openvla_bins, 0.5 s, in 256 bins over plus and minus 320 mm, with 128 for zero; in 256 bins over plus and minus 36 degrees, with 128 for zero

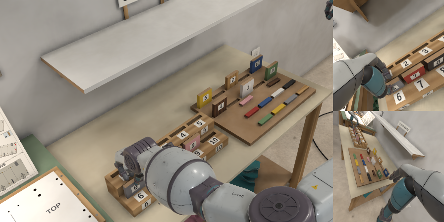R 787 -419 1573, 6 76 64, -99 -4 14, 119, tips 21 -14 152, 30 130 154, 6 130 155. L -114 225 1224, 6 75 66, 66 47 -59, 20, tips 21 -38 153, 29 -78 154, 6 -78 154. Base. Camera 1824, -7 -76 -64

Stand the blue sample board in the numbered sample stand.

128 128 128 128 128 128 255 128 128 128 128 128 128 128 128 128 143 108 138 128 128 128 42 128 128 128 128 128 128 128 128 128 128 128 128
